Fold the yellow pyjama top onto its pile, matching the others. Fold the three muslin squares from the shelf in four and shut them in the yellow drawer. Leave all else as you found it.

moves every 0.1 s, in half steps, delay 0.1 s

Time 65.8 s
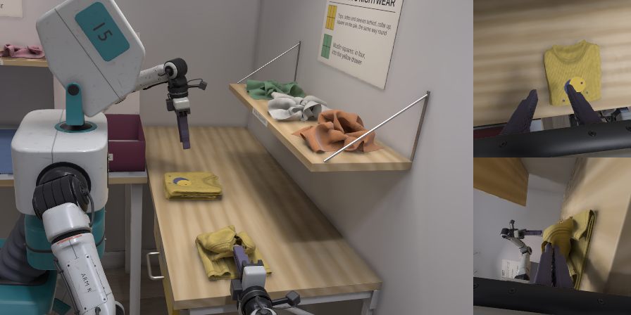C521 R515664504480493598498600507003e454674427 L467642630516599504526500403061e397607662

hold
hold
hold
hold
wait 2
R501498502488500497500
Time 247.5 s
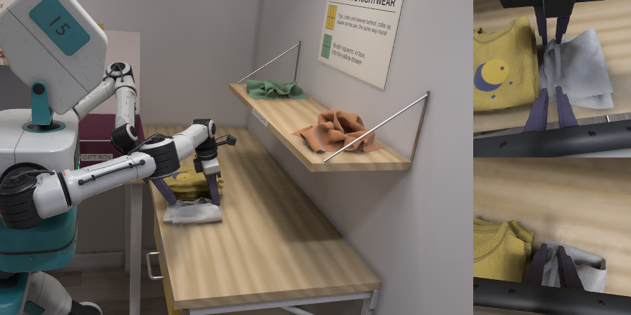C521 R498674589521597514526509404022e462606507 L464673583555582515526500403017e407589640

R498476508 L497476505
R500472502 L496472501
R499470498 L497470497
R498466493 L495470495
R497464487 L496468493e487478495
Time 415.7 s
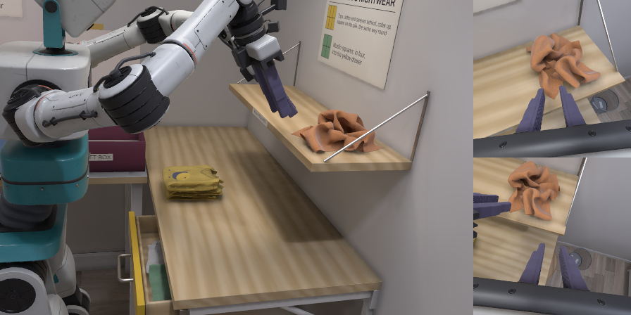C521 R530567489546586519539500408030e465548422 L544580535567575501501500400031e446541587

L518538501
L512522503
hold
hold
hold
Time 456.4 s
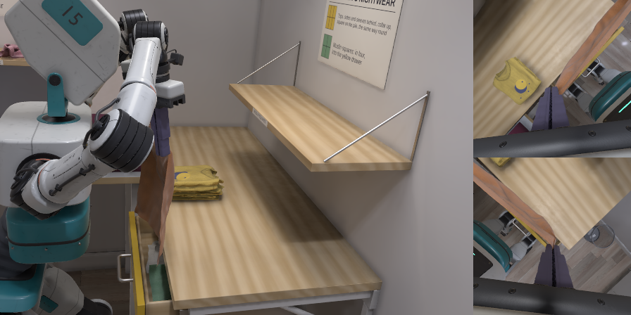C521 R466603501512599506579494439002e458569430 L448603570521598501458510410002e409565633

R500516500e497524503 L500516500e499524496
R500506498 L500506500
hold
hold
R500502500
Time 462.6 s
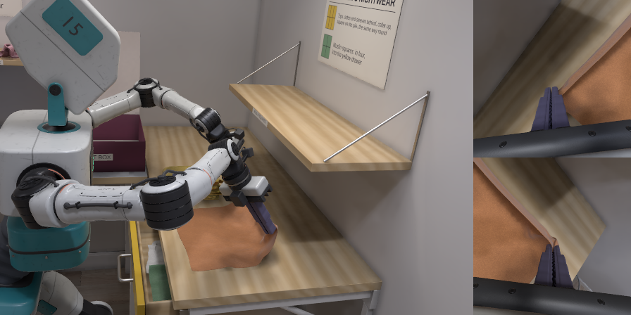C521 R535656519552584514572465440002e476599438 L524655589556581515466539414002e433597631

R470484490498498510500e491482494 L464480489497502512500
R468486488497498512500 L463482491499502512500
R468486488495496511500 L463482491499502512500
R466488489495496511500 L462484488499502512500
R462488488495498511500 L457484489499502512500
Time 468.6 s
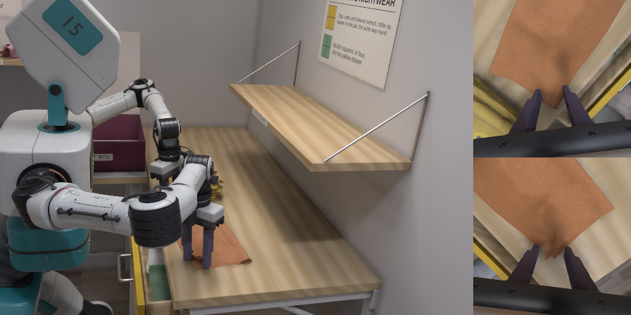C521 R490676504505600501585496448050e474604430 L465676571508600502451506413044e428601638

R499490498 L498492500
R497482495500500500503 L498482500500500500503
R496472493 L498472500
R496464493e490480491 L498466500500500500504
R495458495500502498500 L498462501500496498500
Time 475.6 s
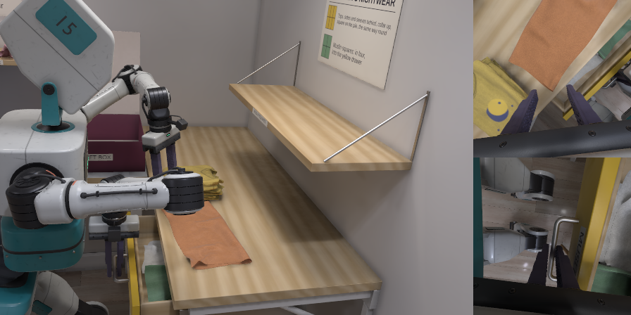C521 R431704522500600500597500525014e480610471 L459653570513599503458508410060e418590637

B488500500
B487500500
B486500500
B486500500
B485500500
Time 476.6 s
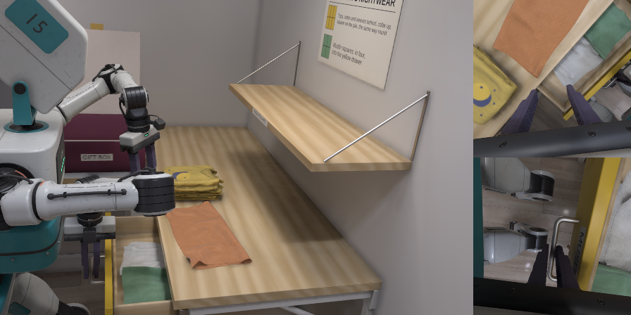C521 R415704518500600500597500525014e464610467 L443653566513599503458508410060e403590632

B483500500
B484500500
B484500501
B485500501
B485500500
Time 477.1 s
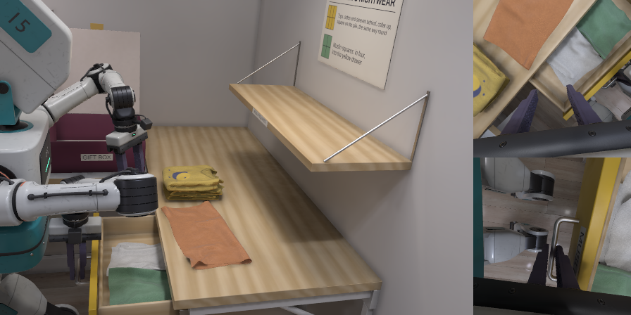C521 R407704516500600500597500525014e457610465 L435653564513599503458508410060e396590631

B486500500
B487500500
B488500500
B489500500
B490500500
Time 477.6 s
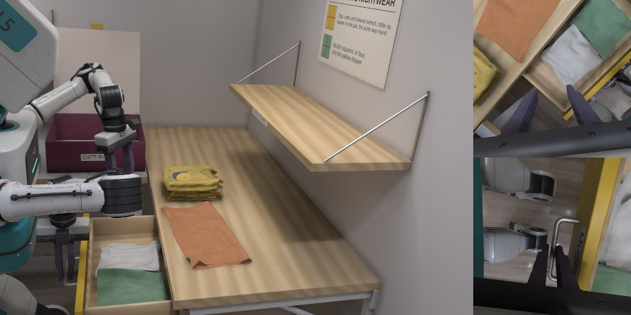C521 R400704514500600500597500525014e449610463 L428653562513599503458508410060e387590628

B491500500
B492500500
B494500500
B495500500
B497500500
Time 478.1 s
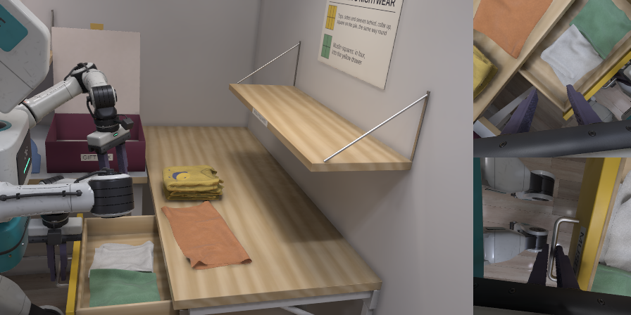C521 R396704513500600500597500525014e445610462 L424653561513599503458508410060e383590627

B498500500
hold
hold
R500500500500500500512 L530500506499492496500
R500498500 L557498511498486491500
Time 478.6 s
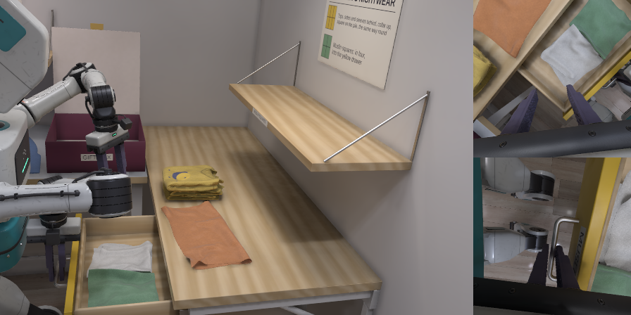C521 R395704513500600500597500525014e445610462 L426653562515599503460509409060e383590627

R500484500 L567498511498482491500
R500468500 L566498509499482489500
R502454499 L567498505499484489500
R502446499 L567500505499482489500e515496483
R503448497499504502500 L564500502499482489500
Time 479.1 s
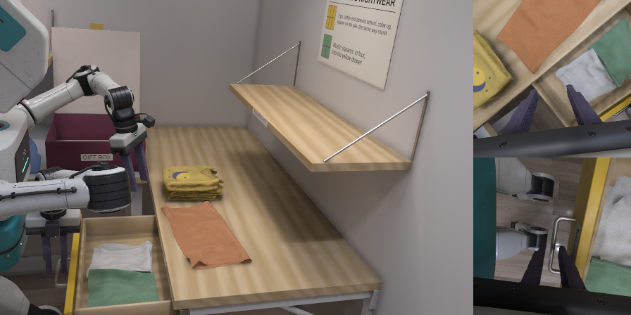C521 R396694513500600500597500525026e444604459 L444653564522597505477510403060e388591623

R505452497498506506500 L562498502499484487500
R509454496498508506503 L562500500499484487500
R512454495497508505500 L560500499499482489504
R514456493497508505500 L559500497498482491500
R518456494498510506508 L560502493496482493505
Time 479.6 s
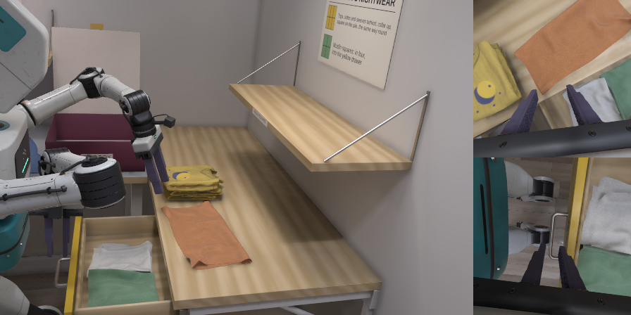C521 R398682512496600499598505519026e443600453 L459653564529595508492510401060e392591619

R529456493503518497500e487474462 L559504486495482495500
R543456493505528487505e481462460 L560504485495480495500
R558456490505534483500e481466456 L561504481498480493500
R573456490506536483506e478474451 L561508479498482493504
R583460491506534483500e479480453 L559510478495482495500
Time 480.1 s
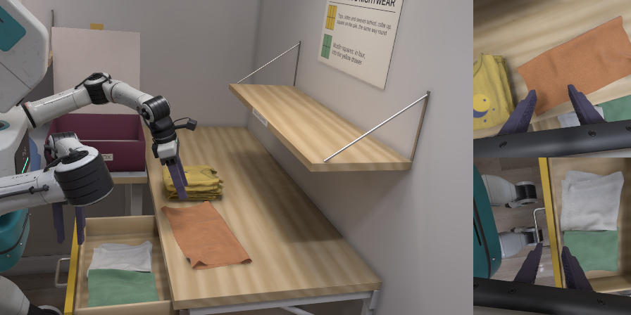C521 R411669509505600504600495492045e438591439 L477654560532594510512507401069e402594605

R588464494506534483505e482486464 L557508480495482495500
R584470501506534483500e486488482 L553510479495482495500
R577478506506534483504 L551512478496482493503
R571484512509532482500 L547512479496482493500
R565490519513528483504 L544514482497482495500
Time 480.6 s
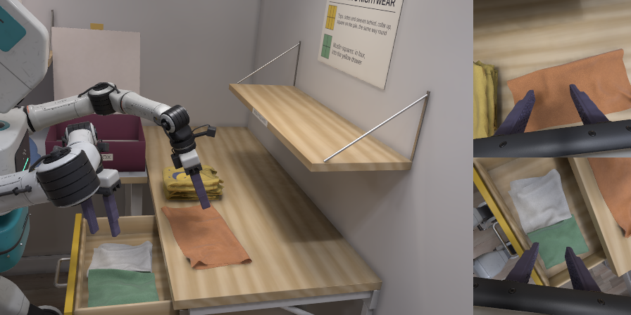C521 R433662510522597506590482460054e435589433 L492657554534593512530501405072e409598591

R560494522515526483500 L543518484
R559494521517526484503 L541522486499496498503
R558494523517526482500 L538528487
R556494525515526481505e503494513 L535530486
R554496524515526483500e502492517 L528532489
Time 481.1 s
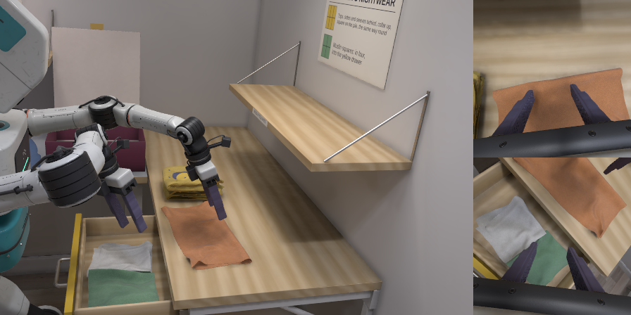C521 R448660516538592512576477439066e435589434 L502663551534593513535500406075e412603580

R554496524517526484504 L518530494
R549498525517524484500 L509526496
R547498525515524481500 L502522499
R544502528519522484500 L502520501
R543506532522516487500 L502518501
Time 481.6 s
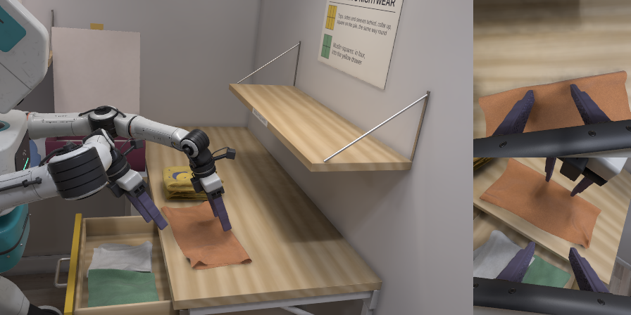C521 R463660524556582515553479418070e437590441 L505671550535593513535500406075e414610573

R542514536521514489500 L501518498
R541518542521512489504 L500516500
R536522543523512490500
R531522539524514488506 L500502500
R527522532524514488500
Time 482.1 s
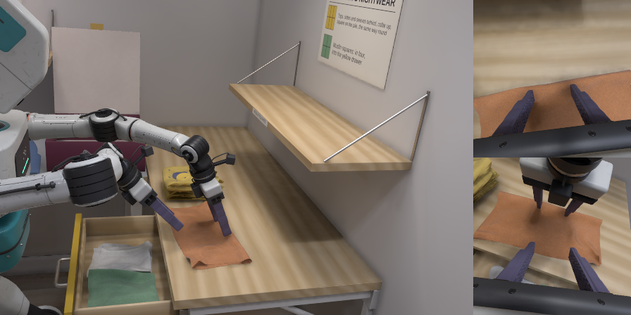C521 R474665534566572523540493409076e441597447 L505674549535593513535500406075e414611574

R522520526521512489500
R518518517512506493500
R514518510
R513518507
R511516507
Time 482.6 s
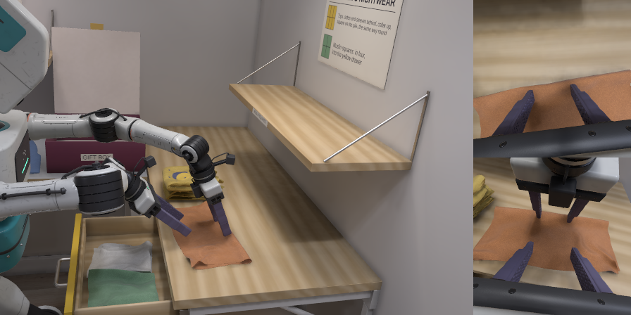C521 R478670539571566526535500406076e443602451 L505674549535593513535500406075e414611574

R507516506
R503516503
hold
R500502500
hold
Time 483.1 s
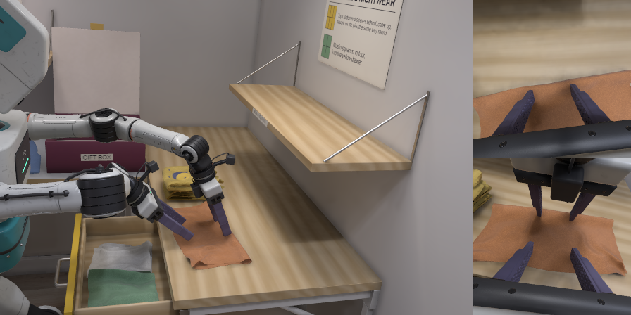C521 R479673540571566526535500406076e444605452 L505674549535593513535500406075e414611574

hold
R500502500 L500504500
R500506500 L500508500
R500512500 L500514500
R500514500 L500520500
R500512500 L500518500
R500510500 L499512502
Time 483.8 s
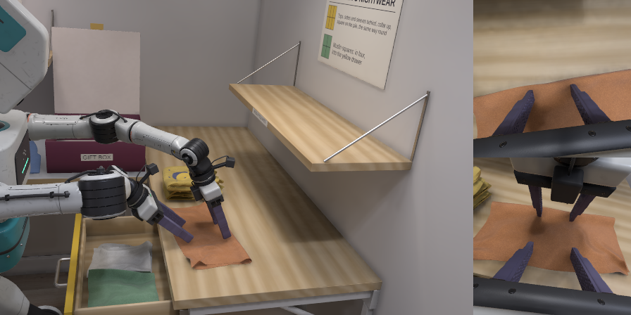C521 R479675540571566526535500406076e444606452 L505677549535593513535500406075e414612574

R502510501
hold
L500510500
R500510500
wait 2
R500510500499500502490 L499508502499500502490
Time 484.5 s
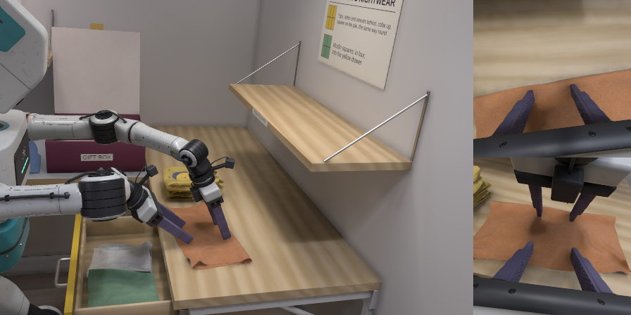C521 R479676540572565527535500406076e444607452 L505677549536593513535500406075e414613574

L499508502499500502490
L500508500499500502490
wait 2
R500508500
R500508500499502504490 L500508500500500500490
L498510499500500500490
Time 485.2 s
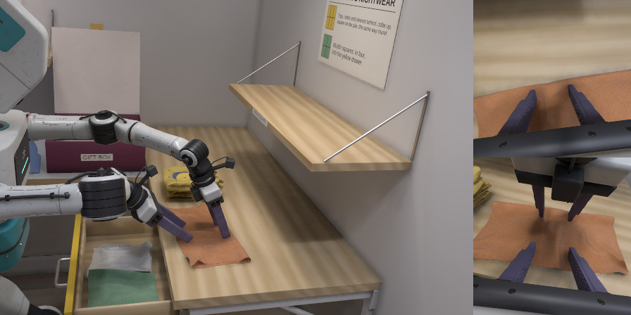C521 R479676540571565527535500406057e444607453 L505677549535593513535500406056e414613574

R501510498499500502500
L500508500
R501510498499500502490 L500508500499500502490
L500508500499500502490
L500510500499500502490
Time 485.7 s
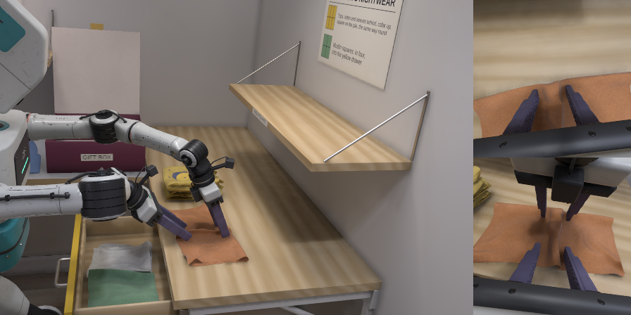C521 R479676540572565526535500406047e444607453 L505677549536592513535500406055e414613574

hold
hold
R501508498
R501508498499500502490 L500508500499500502490
R500510500 L500508500499500502490
hold
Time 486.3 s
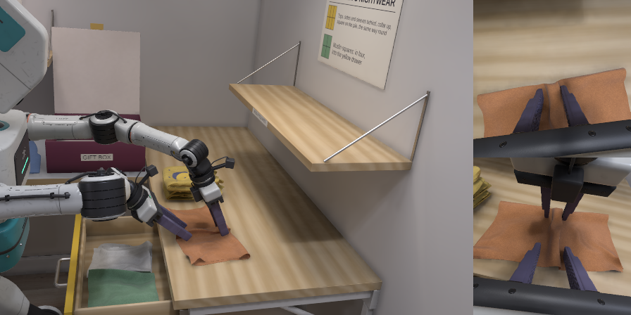C521 R479676540572565527535500406047e444607453 L505677549535593513535500406036e414613573

L498510499500500500500
R501510498
hold
R501510498499500504490 L500508500499500502490
L500508500499500502490
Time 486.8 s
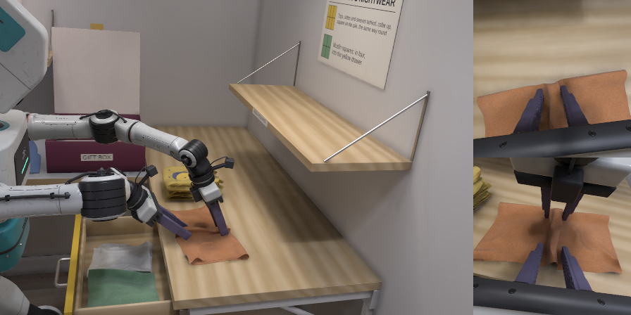C521 R479676540572564527535500406028e444607452 L505677549536592513535500406036e414612574

L500510500499500502490
hold
hold
hold
R501512498499500502490 L500508500499500502490
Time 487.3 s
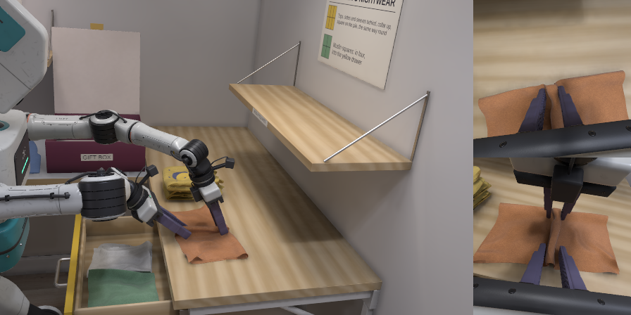C521 R479676540571565527535500406027e444607452 L505677549536593513535500406026e414613574

L500510500499500502490
hold
hold
hold
hold
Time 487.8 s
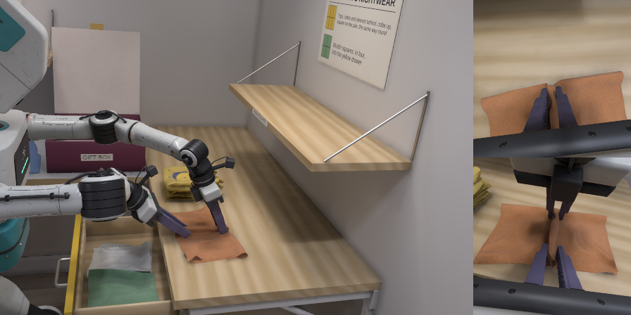C521 R480676540572564527535500406018e444607452 L505677549535593513535500406017e414613574

R500512500499500504491 L500508500500500500492
hold
hold
L500510500
R498510499499500502495
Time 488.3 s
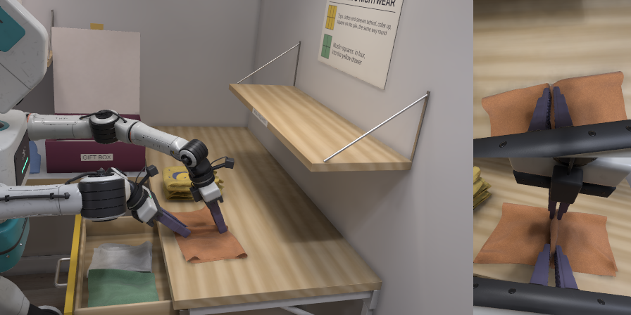C521 R480676540571565527535500406011e444607452 L505677549536592513535500406008e414612574

R498510499499500502495
hold
R499512498 L500508500
hold
hold
hold
L500510500
R499510498
hold
hold
hold
L500508500
hold
hold
hold
L500510500
hold
hold
hold
L500508500
hold
hold
L500510500
hold
hold
hold
L500508500
hold
hold
L500510500
hold
hold
hold
L500508500
hold
hold
L500510500
hold
hold
hold
L500508500
hold
hold
L500510500
hold
hold
hold
L500508500
hold
hold
L500510500
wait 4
R498502499497500503500 L498500499499500502500
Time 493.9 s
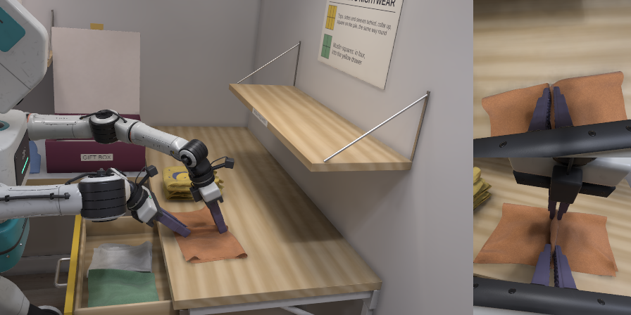C521 R480676540572564527535501406008e444607452 L505677549536592513535500406008e414612574

R498494499 L498490499
R498482499497502503500 L498478499499500502495
R497472497 L496470499
R494468498499500502500 L494466498
R496466499 L494464498
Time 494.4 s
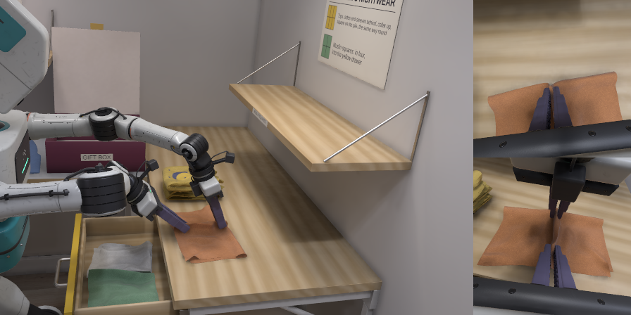C521 R479671540570566525534499406007e444604452 L504672549535593513535500406007e414610574

R492460498499500502500 L492460498499500502500
R490454497 L490454497
R486448496499500502500 L486448496
R485444496 L484444498499500502500
R483444495498500501500 L482444497
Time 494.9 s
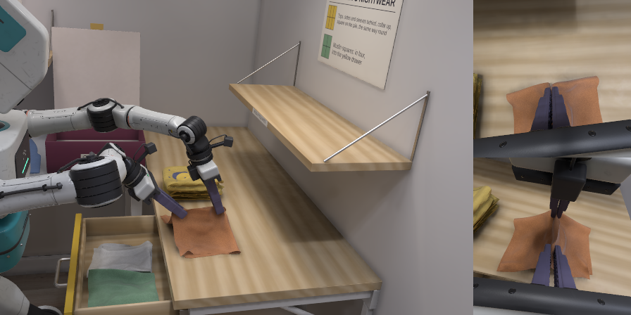C521 R476657539569567525534500406007e441596449 L501658548534593512534500406003e412602575

R481448495 L483448495499500502500
R479452494497502503500 L481454495
R478456496497502503500 L479458493497502503500
R476462496495502503500 L477460494495502503500
R475464493495502503500 L473464493495502503500
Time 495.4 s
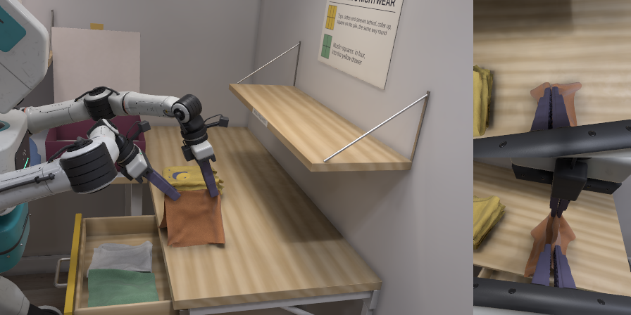C521 R471645538568569523534498406007e439590449 L496646547532594511534499406003e410596576

R471464492495502505500 L471466492
R471470492 L473470493497500503500
R483482495 L483482495
R494496498498500501500
L500500500500500500500
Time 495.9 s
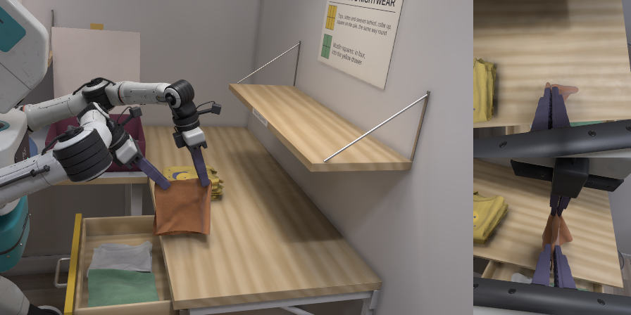C521 R464638536566572520533496406007e436584449 L490639545530595508533497406003e408591580

hold
R500500500
hold
hold
hold
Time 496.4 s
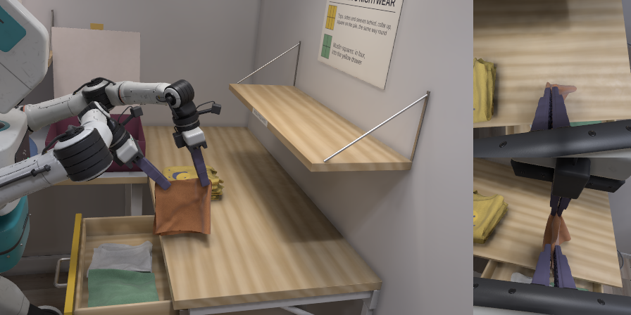C521 R465638536566572520533496406007e436584450 L490638545531595508533497406003e408591580

hold
hold
hold
hold
hold
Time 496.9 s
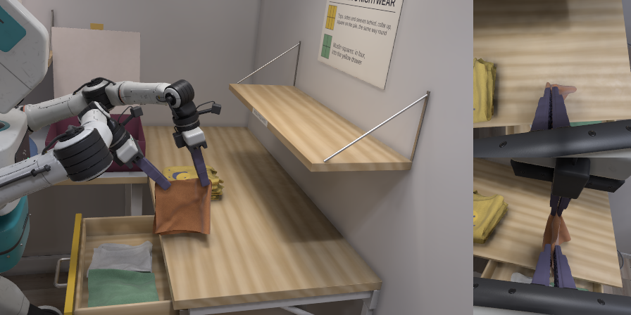C521 R465638536566572520533496406007e436584450 L490638545531595508533497406003e408591580

hold
hold
hold
hold
R481496493497502505500 L482498491495502503500
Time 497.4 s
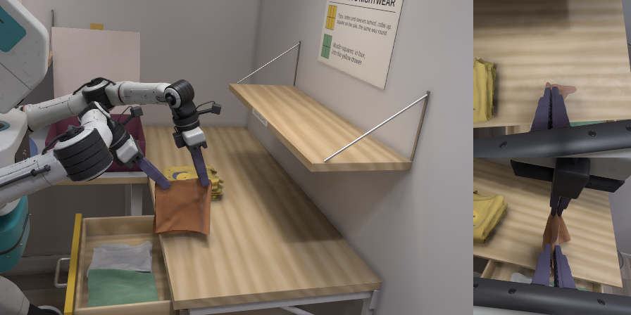C521 R465638536566572520533496406007e436584450 L490638545531595508533497406003e408591580

R464494489491504510500 L463494484488504507500
R456492487487504509500 L455492482485506511500
R456496485487504511500 L455496482487506511500
R456498485487506511500e489478520 L456500480487504511500
R456500485487506511500e488478522 L453500482487504511500
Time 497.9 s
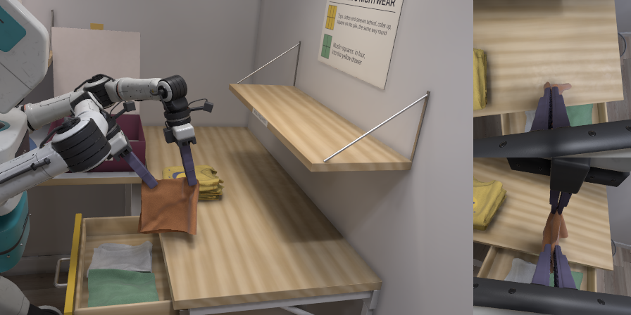C521 R454637532560580510530489405007e434580454 L479637540523597495530488405003e406590589

R455500484487504511500 L453502484487504509500
R453502484489504512500 L453504482489504510500
R451506483489506510500 L452506479489504510500
R451510483489506510500 L450508479489506510500
R453512484489504510500 L453512484490506508500
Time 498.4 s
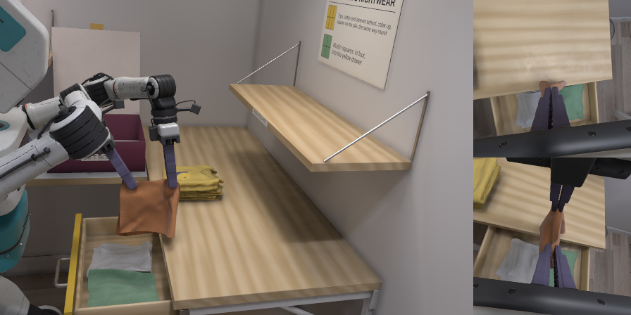C521 R442638528553585499527482405007e432577458 L467638535516598485528481406003e405592596

R455512484489504510500e485480519 L457512483490504508500
R462514486487506511500e478472519 L463514484490504508500
R468516488487506511500e485482519 L469516486490504508500
R476522490490504508500 L478520488490504506500
R482526491493502502500 L482524489491504504500
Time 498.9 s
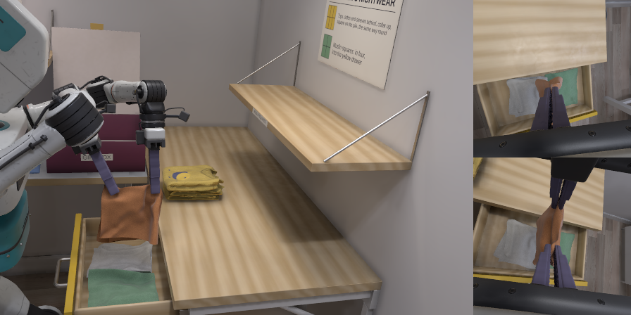C521 R431642524545588487525473407007e428572464 L456643531509596475525473407003e404596604

R484532492493502502500 L484530490491504504500
R487536493493504502500 L487536493493502502500
R491540494493502502500 L491540494493502502500
R493540494496502501500 L496540493493502502500e501520511
R498540493496502501500 L500540494
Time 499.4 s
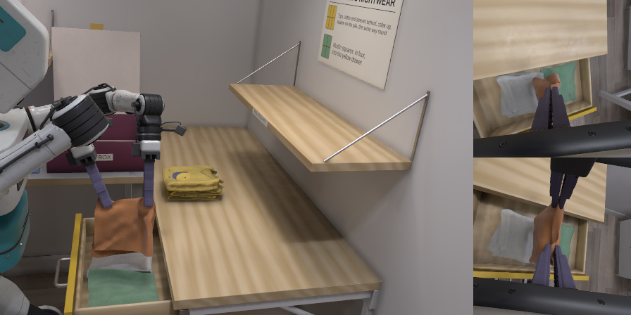C521 R428651522544588481523469408007e429574468 L453652529506595469523468408003e404602607

R500540494 L500540492498502501500
R502542492 L502542492498500499500
R502542492 L502542492498500499500
R502542494498500499500 L504542493
R501542496 L503542497
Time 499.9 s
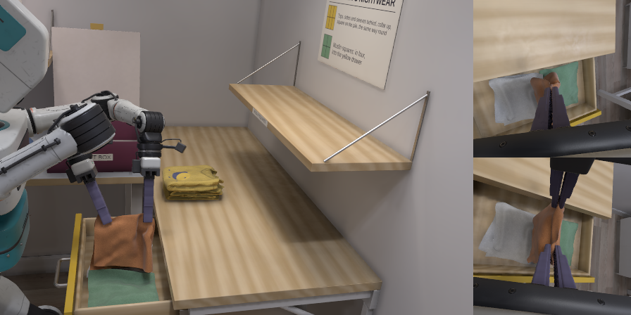C521 R428663520544587479522467409007e432580472 L453664526505594467523466409003e405609608

R497540503502500501500 L498540506
R496540514506500502500 L496540515504500499500
R494540523508498502500 L494538523506500500500
R492540529508500502500 L494538530508500502500
R491540533510500503500 L493540533510500503500
